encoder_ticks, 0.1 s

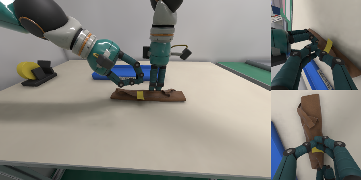R joints 103 16 -88 73 92 -75 -122, 461 96 49, 1 1 -100, -94 -33 -1, 0, tips 0 -6 138, 12 3 141, -12 6 141. L joints 51 82 -60 135 -138 29 -140, 422 145 88, 49 -60 -64, -48 43 -77, 0, tips 0 6 145, 12 -3 146, -12 -3 146. Torso joints 459. Base. Head 26 34. Camera 186 39 223, 74 36 -56, 43 -90 0
3222,2235,1050,2881,3096,1191,663,0,0,-6,138,12,3,141,-12,6,141,2628,2985,1369,3580,479,2373,459,0,0,6,145,12,-3,146,-12,-3,146,459,0,0,2048,2341,2439

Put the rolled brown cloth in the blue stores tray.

3228,2238,1057,2884,3101,1182,663,2,0,-17,145,12,11,146,-12,14,146,2621,2971,1371,3573,462,2379,460,0,0,4,144,12,-2,146,-12,-2,146,459,0,0,2048,2340,2439
